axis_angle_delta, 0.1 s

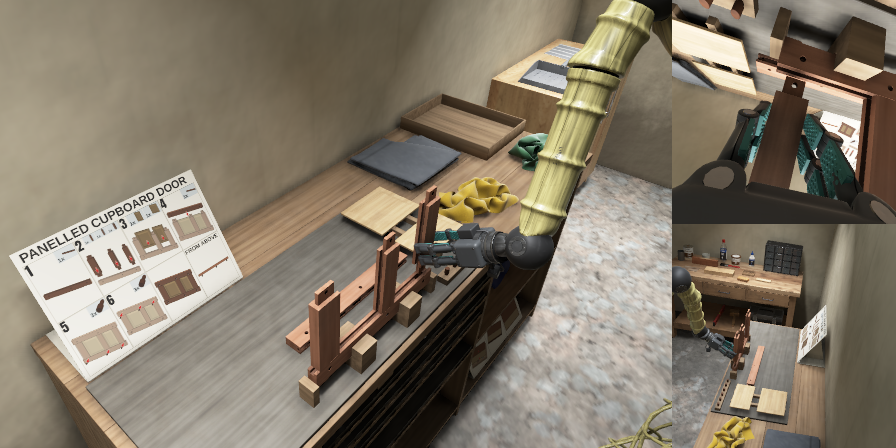R 725 3 179, 85 -18 -50, 21 98 0, 45. Base. Camera 487 866 918, 39 -69 -61, -87 -49 0

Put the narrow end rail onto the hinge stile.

position: -0.1 0.1 -0.5; gripper: 3.5
